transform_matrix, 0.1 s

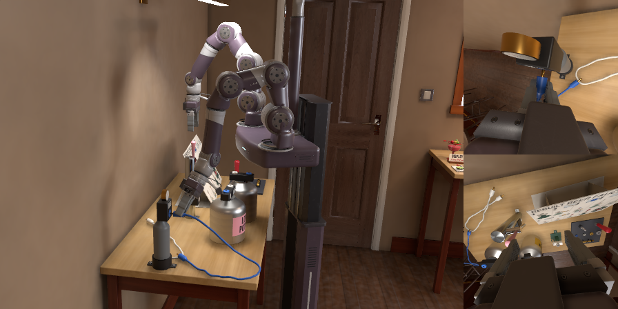R 300 -355 397, 0 0 -100, -32 -95 0, 94. L 415 235 217, 51 31 -81, -30 -82 -50, 19. Base. Camera 548 1717 865, -20 -94 -28, -98 20 3
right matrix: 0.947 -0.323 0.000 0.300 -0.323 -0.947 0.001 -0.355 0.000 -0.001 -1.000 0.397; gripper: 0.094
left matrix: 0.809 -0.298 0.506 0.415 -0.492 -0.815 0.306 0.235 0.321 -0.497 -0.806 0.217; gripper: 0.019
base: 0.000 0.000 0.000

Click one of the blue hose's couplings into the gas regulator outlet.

left matrix: 0.808 -0.301 0.507 0.419 -0.495 -0.814 0.305 0.233 0.321 -0.497 -0.806 0.216; gripper: 0.000
